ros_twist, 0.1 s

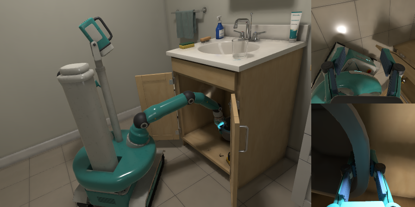R 423 -692 216, 15 -16 -98, -64 74 -22, 19. L 445 305 554, 21 -24 -95, 53 -79 32, 65. Camera -987 -673 1185, 85 30 -43, 26 -96 -14

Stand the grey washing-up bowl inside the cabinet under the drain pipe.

right_twist: {linear: {x: 0.001, y: 0.001, z: -0.064}, angular: {x: 0.00, y: 0.00, z: 0.00}}
right_gripper: {position: 0.000}
left_twist: {linear: {x: 0.000, y: 0.000, z: 0.000}, angular: {x: 0.00, y: 0.00, z: 0.00}}
left_gripper: {position: 0.065}
